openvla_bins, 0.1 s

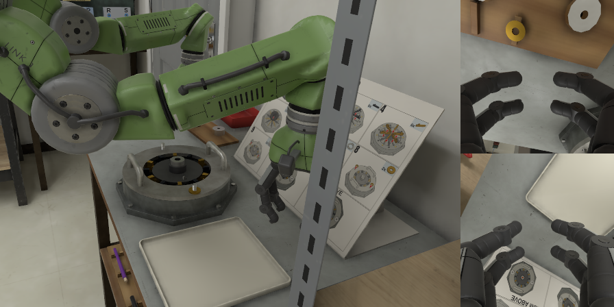R 98 94 636, -6 89 45, -91 -23 34, 34, tips 18 -25 146, 18 25 147, -18 25 147, -18 -25 146. L -120 -97 1108, -13 92 36, 73 33 -60, 32, tips 19 24 131, 18 -24 131, -18 -24 130, -18 24 131. Base. Camera 472, 6 -89 -44

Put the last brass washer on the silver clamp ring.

128 128 128 128 128 128 68 128 128 128 128 128 128 128 128 128 128 128 128 129 128 141 129 131 127 65 128 128 128 128 128 128 128 128 128 128 128 128 128 128 128
